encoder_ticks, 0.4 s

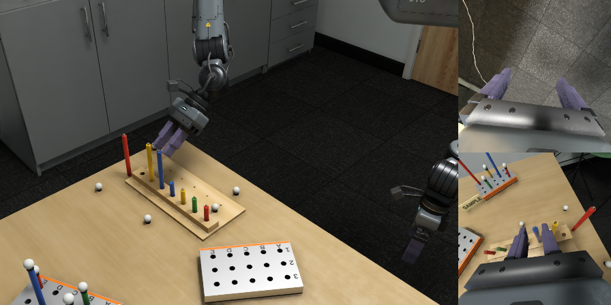R joints 2 99 -63 111 14 -43 -61, 361 -632 890, 59 -49 -64, -64 -77 0, 30. L joints -2 -5 -28 86 -1 -78 102, 383 2 703, 8 -15 -99, -95 27 -12, 94. Torso joints 462. Base. Camera 1294 -296 1594, -79 -15 -59, -19 98 1
2072,3172,1329,3316,2210,1554,1350,30,2020,1996,1733,3023,2035,1164,3207,94,462,0,0,2048

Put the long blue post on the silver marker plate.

2071,3146,1332,3291,2213,1557,1338,30,2020,1996,1733,3023,2035,1164,3207,94,462,0,0,2048
